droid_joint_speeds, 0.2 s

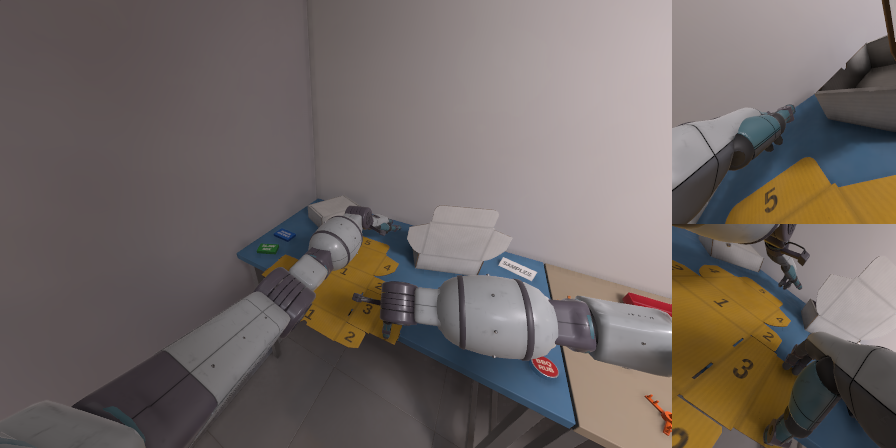R joints 87 33 -103 113 30 -82 103, 631 -28 903, 4 -1 -100, 98 -20 4, 96, tips 21 -1 153, 30 114 155, 6 115 154. L joints 69 4 -28 38 34 -41 -12, 1018 51 914, 22 -9 -97, -90 36 -24, 0, tips 83 -118 98, 33 -101 130, 7 -105 137. Torso joints 546. Base. Head 15 33. Camera 143 23 1546, 81 22 -54, 26 -97 0

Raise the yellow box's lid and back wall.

[-0.03, -0.05, -0.12, 0.13, -0.47, -0.25, 0.21, 0.23, 0.000, 0.000, 0.000, 0.000, 0.000, 0.000, 0.000, 0.000, 0.000, 0.00, 0.00, 0.00, 0.00, 0.00, 0.00, 0.00, 1.00, 0.000, 0.000, 0.000, 0.000, 0.000, 0.000, 0.000, 0.000, 0.000, 0.000, 0.000, 0.000, 0.00, 0.00, 0.00]
